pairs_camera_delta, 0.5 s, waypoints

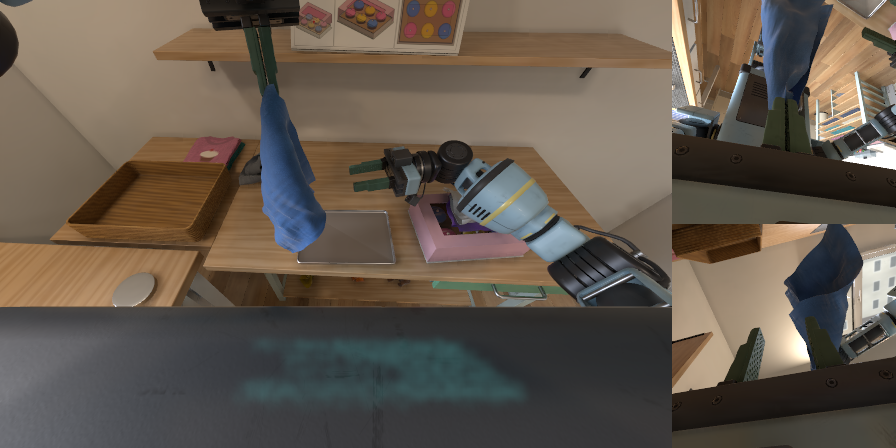R 46 -102 494, -99 16 0, 13 78 -61, 46. L -92 -188 307, 12 92 36, 98 -17 12, 2. Base. Head 0 52. Camera 572, 0 -62 -79

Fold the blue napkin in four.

R: position x=-31 y=-7 z=-16 rotation rx=-0.3 ry=-4.9 rz=+0.6 | L: position x=+0 y=+0 z=+0 rotation rx=+0.0 ry=+0.1 rz=+0.0 grip=-2 | base forward=+0 left=+0 turn_left=+0.0 | head pan=-0.1 tilt=+0.0
